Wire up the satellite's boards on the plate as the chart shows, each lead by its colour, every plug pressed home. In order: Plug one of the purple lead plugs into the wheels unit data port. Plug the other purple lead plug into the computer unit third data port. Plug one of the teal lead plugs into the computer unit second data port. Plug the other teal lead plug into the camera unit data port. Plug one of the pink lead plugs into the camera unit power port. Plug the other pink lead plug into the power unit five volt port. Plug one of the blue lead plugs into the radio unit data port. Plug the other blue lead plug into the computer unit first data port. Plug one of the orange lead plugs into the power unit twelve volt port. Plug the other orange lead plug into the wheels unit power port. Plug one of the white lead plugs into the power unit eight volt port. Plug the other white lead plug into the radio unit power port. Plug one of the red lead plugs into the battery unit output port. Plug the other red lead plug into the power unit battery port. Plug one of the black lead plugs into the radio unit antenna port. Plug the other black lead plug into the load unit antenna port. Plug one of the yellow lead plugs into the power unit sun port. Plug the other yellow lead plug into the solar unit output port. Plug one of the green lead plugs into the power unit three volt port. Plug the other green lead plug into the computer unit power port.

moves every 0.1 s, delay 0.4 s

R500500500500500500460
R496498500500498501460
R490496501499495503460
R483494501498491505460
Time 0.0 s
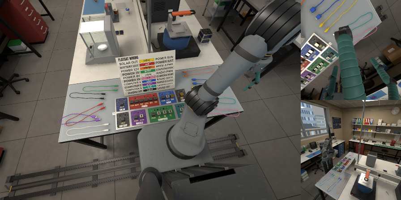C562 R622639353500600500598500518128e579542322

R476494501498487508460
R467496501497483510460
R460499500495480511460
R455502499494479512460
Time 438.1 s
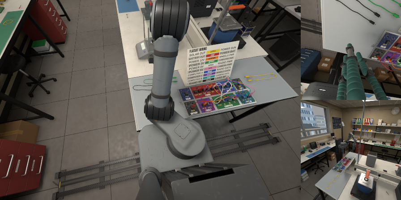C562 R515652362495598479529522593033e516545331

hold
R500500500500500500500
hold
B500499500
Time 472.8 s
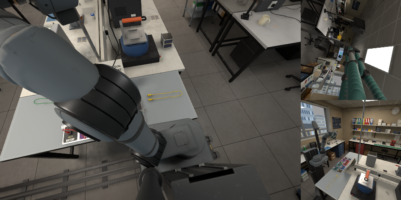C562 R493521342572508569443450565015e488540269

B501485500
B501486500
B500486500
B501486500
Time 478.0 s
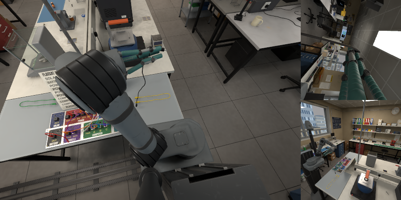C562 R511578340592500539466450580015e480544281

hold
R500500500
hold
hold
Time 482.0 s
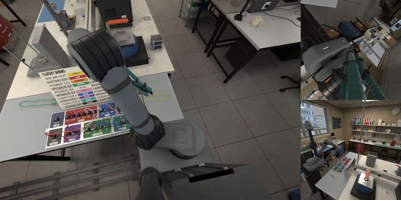C562 R499617322578557473534498594015e477548303

R467516512512509524500
R463518512517508522500
R460520512521507520500
R456523513525504514500e499497459
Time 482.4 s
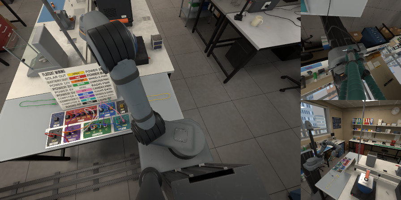C562 R488622326547579461548514586015e483547308

R452526513527503509500
R448528512527501502500
R446530511526500496500
R445531511523498491500
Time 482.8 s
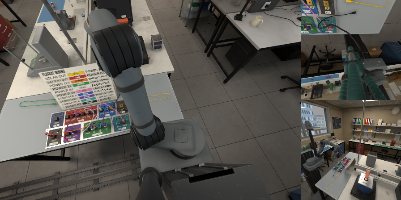C562 R472631331515596476554513583015e488544300

R447533509519497487500
R454538507513495486500
R463545505509495488500
R478553503505496494500
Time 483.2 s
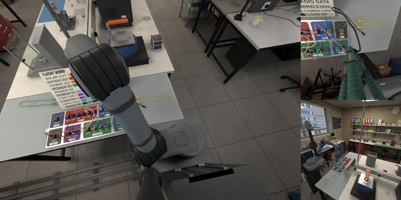C562 R451644335512599511557484581015e478548288

R490557502502497498500
R496553501
R498545502501498501500
R498534502
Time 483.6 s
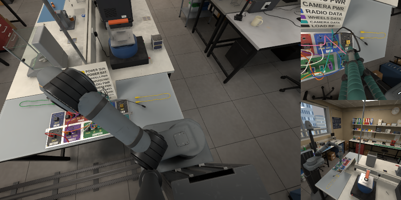C562 R432661337531590530547458577015e454566290

R499524501
R499512501
hold
hold
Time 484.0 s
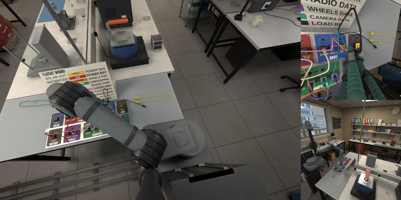C562 R430684337533588533544455578015e445582292

R498502498500500503490
R496504496500500506500
R497504496
R499503498500500502500
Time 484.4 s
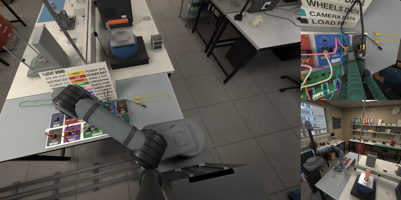C562 R429691338532589534544455578015e443586293

R500504501e498501503
R500505501e498501503
R500505500e498502502
R499505499
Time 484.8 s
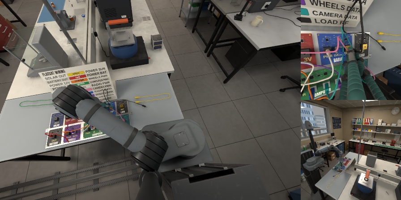C562 R428692337527590534546457578015e444585292

R499505500
R500506500
R500507500
R500508499
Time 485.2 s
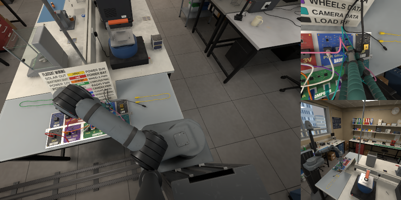C562 R428694336527590534546457578014e444585293

R500507499
R500508499
R500509499
R500510499
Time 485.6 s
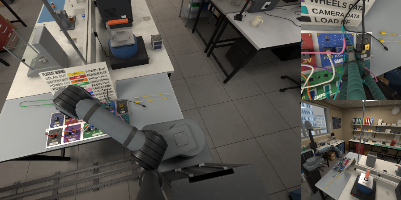C562 R428695337527590534546457578014e443586293

R500509500
hold
hold
R500503500
